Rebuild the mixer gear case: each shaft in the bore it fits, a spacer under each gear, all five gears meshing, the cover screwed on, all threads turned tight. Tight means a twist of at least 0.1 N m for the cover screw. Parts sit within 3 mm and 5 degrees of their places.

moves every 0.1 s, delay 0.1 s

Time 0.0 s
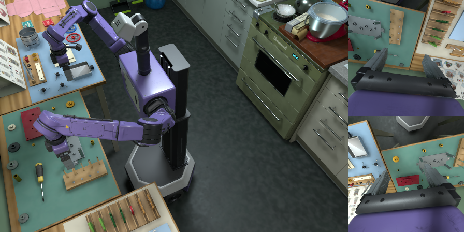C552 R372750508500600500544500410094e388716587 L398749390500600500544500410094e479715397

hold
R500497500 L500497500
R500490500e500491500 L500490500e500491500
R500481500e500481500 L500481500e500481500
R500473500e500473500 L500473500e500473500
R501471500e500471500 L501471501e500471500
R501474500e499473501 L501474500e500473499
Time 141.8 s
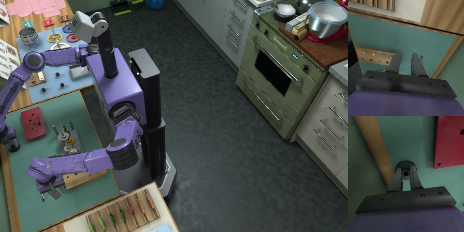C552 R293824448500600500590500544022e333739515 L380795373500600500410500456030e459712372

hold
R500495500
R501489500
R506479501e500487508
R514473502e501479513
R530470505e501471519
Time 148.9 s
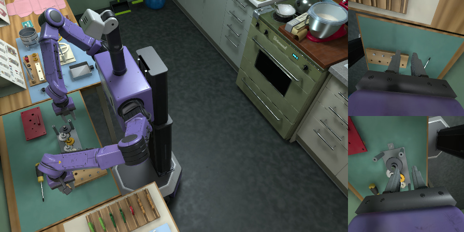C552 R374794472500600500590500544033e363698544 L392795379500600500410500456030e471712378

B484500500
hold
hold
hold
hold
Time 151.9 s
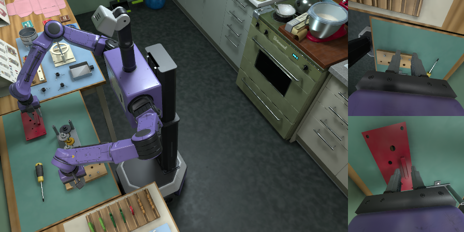C552 R316814489501600500590499544030e352724556 L399794383500600500410500456030e479712382

hold
R500503499
R500506499
R500511499
R499514499
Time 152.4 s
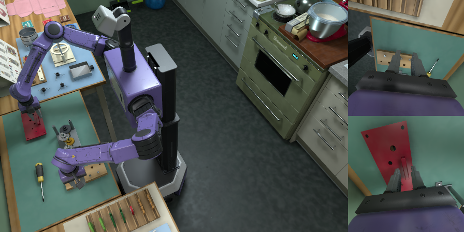C552 R316815488500600500590500544030e352724555 L400794382500600500410500456030e479712382

R499514499
R499512499
hold
R500503500
hold
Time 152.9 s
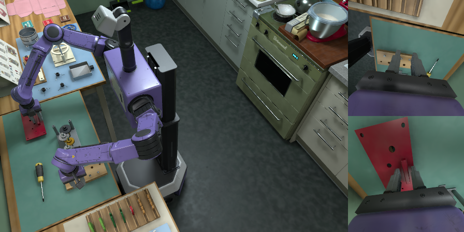C552 R315820488500600500590500544030e351726553 L399794382500600500410500456030e479712382

hold
R500500500500500500470
hold
hold
hold
R500497500
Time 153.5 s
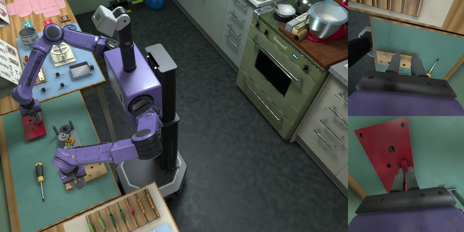C552 R315820488500600500590500544012e351726553 L400794382500600500410500456030e479712382

R500492500
R501482499e503493505
R503468496e505488506
R508457490
R515447482
R522449473
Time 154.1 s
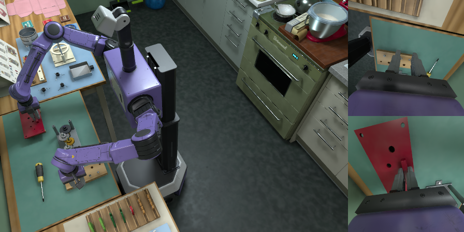C552 R316812487500600500590500544012e352723555 L399795382500600500410500456030e479712382

R529457463
R535471456e510484472
R539481450e509489465
R542489447e510493461
R543493445e512495457
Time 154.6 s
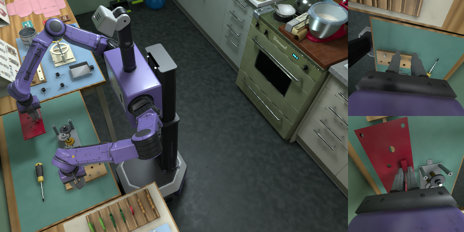C552 R328796472500600500590500544012e357714546 L400794382500600500410500456030e479712382

R544496445e514498456
R543497446
R538498452
R530498463
R519498476
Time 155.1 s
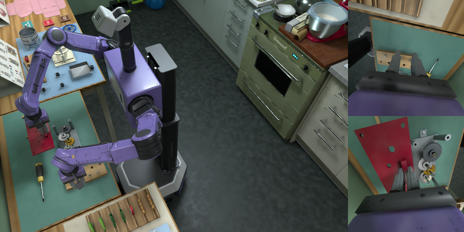C552 R345795450500600501590499544012e363714527 L400795382500600500410500456030e479712382

R510498489
hold
hold
hold
hold
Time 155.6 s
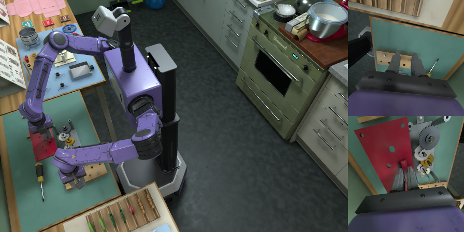C552 R350795443500600500590500544012e365714522 L399795382500600500410500456030e479712382

R506499502
R512500506
R520500510500499501500
R525500513
R528501514e502488512
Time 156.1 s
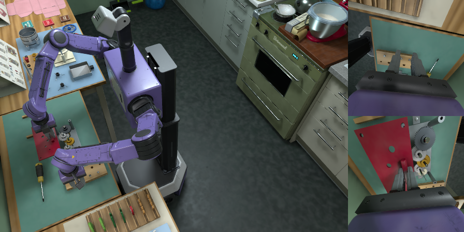C552 R354795445500600500590500544012e366712523 L399795382500600500410500456030e479712382

R529501515e502489512
R529501515e503489511
R529501515
R529501514
R527502513
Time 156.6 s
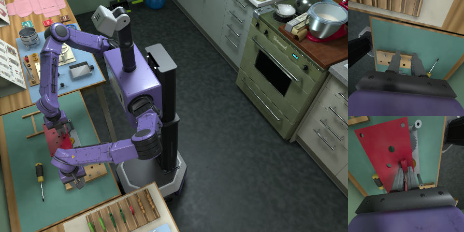C552 R366796451500600500590500544012e367707528 L399795382500600500410500456030e479712382

R520504509
R512506505
R505508502
R501509501
R500509501
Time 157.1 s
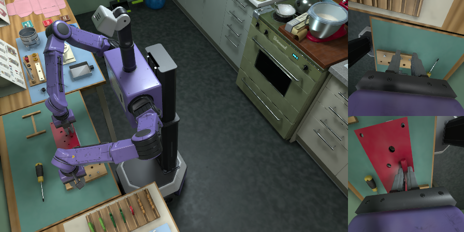C552 R373799454500600500590500544012e369705528 L400795382500600500410500456030e479712382

R500507501
R501504500499500500500
R500501500
R500499500
hold
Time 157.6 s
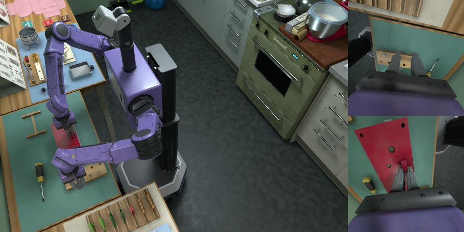C552 R373802454500600500590500545012e369706528 L399795382500600500410500456030e479712382

hold
R500500500
R500501500
R500502500
R499502501
hold
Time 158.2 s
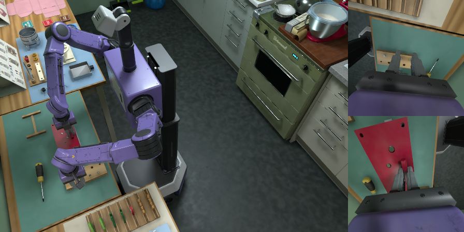C552 R373802454500600500590500544012e368706528 L399795382500600500410500456030e479712382

R500500501
hold
hold
R500500500500500500511
hold
hold
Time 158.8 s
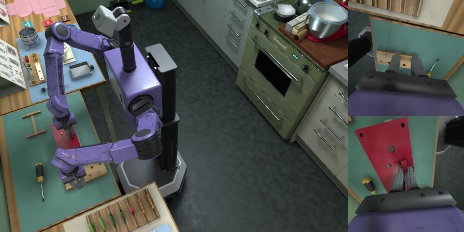C552 R373803455500600500590500545013e368706528 L400795382500600500410500456030e479712382

hold
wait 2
R500495500 L502503505500497500493
R500488501 L505507512500493500500
R497480506 L509514522500487500500
R492476514 L513519531500482500500
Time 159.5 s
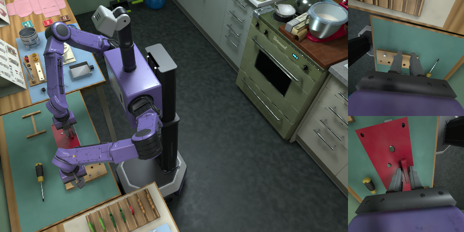C552 R373801454500600500590500545023e369706528 L400795384500600500412500453023e479711382

R483481529e494492534 L515523537500479500500
R474488543e490495546 L516524540500477500500
R467496554e488499554 L516525541500476500500
R465498559e491501558 L516526541500476500500
R464500560e493504559 L515527537500479500500
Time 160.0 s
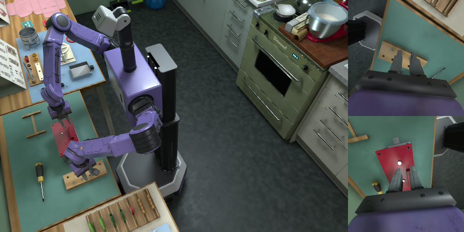C552 R365795467500600499590500545023e366703543 L406805398500600500429500430023e477706386

R465499560e496507560 L513528531500483500500
R464500560e499511559 L509525520501489500500
R464500560e502513558 L504520511501494500500
R464501561e505516557 L501512504
R464500560e507518555
